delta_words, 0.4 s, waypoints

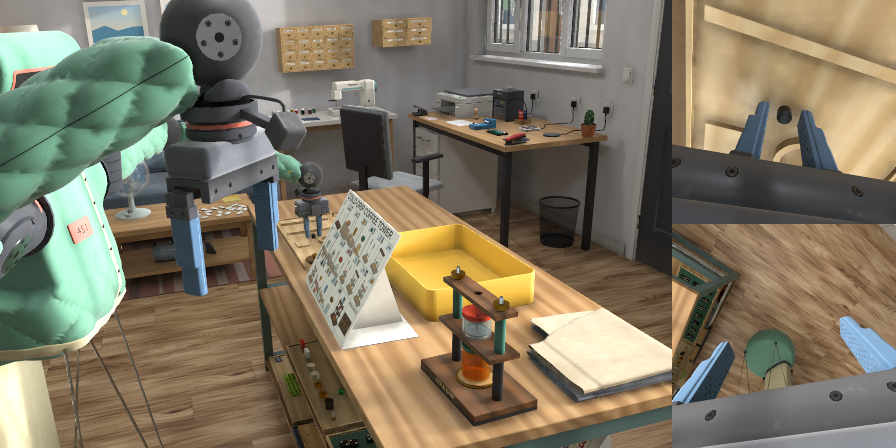R -110 222 567, 0 100 0, -45 0 -89, 110. L -112 718 2038, 0 100 0, 94 0 35, 31. Base. Camera 742, -1 32 95, 100 5 0

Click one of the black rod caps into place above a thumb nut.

R right 0 tipaway 0 L left 1 down 2 tipaway 0 close 31 B500500500
